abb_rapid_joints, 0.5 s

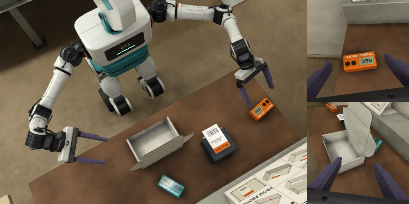R joints 73 55 -20 82 -80 97 -28, 544 -310 207, 45 67 -59, 83 -56 0, 79. L joints 85 56 -59 87 -121 80 34, 659 408 111, 69 12 -71, 16 -99 0, 128. Torso joints 201. Base. Camera 863 -195 1330, -33 13 -93, 50 86 -5
T_ROB_R: MoveAbsJ [73.2,54.7,-20.4,81.8,-79.6,97.3,-27.6], vmax, fine, tool0;
T_ROB_R: g_MoveTo 78.8;
T_ROB_L: MoveAbsJ [85.4,56.4,-59.0,87.0,-120.7,80.3,34.0], vmax, fine, tool0;
T_ROB_L: g_MoveTo 128.0;
Set_torso [201.0];
Set_base [0.0,0.0,0.0];

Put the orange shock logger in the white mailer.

T_ROB_R: MoveAbsJ [91.6,36.7,-31.4,45.0,-86.9,104.3,-51.7], vmax, fine, tool0;
T_ROB_R: g_MoveTo 48.9;
T_ROB_L: MoveAbsJ [80.6,54.6,-60.6,83.2,-123.9,73.7,34.5], vmax, fine, tool0;
Set_base [0.2,0.1,0.0];
